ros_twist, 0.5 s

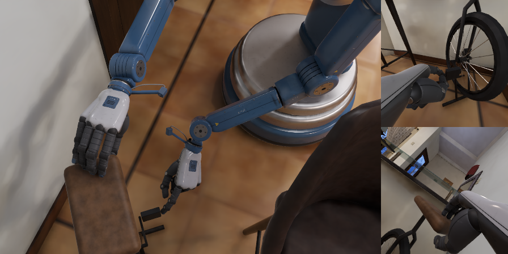R 915 310 698, 48 57 -67, 42 52 74, 65, tips 21 23 176, 29 108 178, 6 110 178, -18 106 173, -39 128 155. L 757 294 252, 60 -10 -79, -20 -98 -3, 0, tips 46 -111 134, 42 -159 171, 8 -57 91, -14 -53 84, -31 -53 77. Camera 890 751 1708, -20 -40 -89, -91 41 2

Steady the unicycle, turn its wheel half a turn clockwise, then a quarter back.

right_twist: {linear: {x: 0.000, y: 0.000, z: 0.000}, angular: {x: 0.00, y: 0.00, z: 0.00}}
right_gripper: {position: 0.050}
right_thumb: {thumb_x: 0.000, thumb_y: 0.000, thumb_z: 0.000}
right_index: {index_x: 0.000, index_y: 0.000, index_z: 0.000}
right_middle: {middle_x: 0.000, middle_y: 0.000, middle_z: 0.000}
right_ring: {ring_x: 0.000, ring_y: 0.000, ring_z: 0.000}
right_little: {little_x: 0.000, little_y: 0.000, little_z: 0.000}
left_twist: {linear: {x: -0.003, y: 0.000, z: 0.000}, angular: {x: 0.00, y: 0.00, z: 0.00}}
left_gripper: {position: 0.000}
left_thumb: {thumb_x: 0.000, thumb_y: 0.000, thumb_z: 0.000}
left_index: {index_x: -0.003, index_y: 0.005, index_z: 0.003}
left_middle: {middle_x: 0.000, middle_y: 0.000, middle_z: 0.000}
left_ring: {ring_x: 0.000, ring_y: 0.000, ring_z: 0.000}
left_little: {little_x: 0.000, little_y: 0.000, little_z: 0.000}
